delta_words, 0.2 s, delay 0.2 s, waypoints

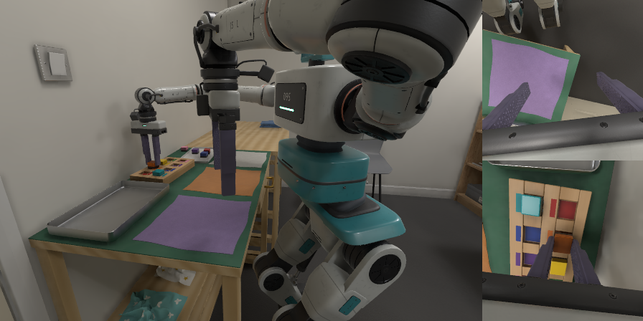R -359 295 906, 0 100 0, -96 0 27, 31. L -37 175 449, 0 100 0, 20 0 -98, 128. Base. Camera 357, 0 31 95, 100 1 0

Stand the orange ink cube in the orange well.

R down 7 close 5 L left 1 B500500500
